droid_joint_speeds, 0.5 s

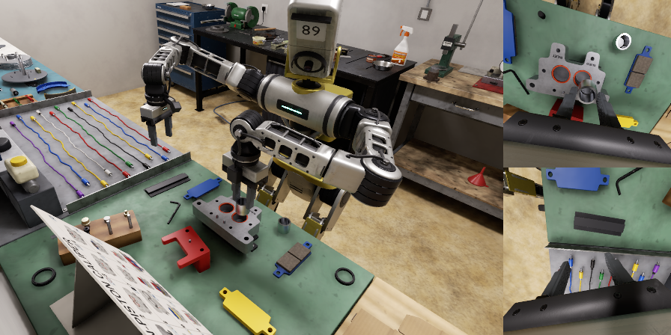R joints 131 67 -123 114 -74 90 -65, 380 -311 148, 0 0 -100, 96 30 0, 64. L joints 94 30 -81 104 96 -100 75, 409 83 138, 0 0 -100, 1 100 0, 37. Torso joints 361. Base. Camera 884 500 664, -64 -53 -56, -67 74 6

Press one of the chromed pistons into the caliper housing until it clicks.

[0.00, 0.00, 0.00, 0.00, 0.00, 0.00, 0.00, 0.42, -0.07, -0.04, -0.04, 0.03, -0.08, 0.06, 0.06, 0.76, 0.000, 0.000, 0.000, 0.000]
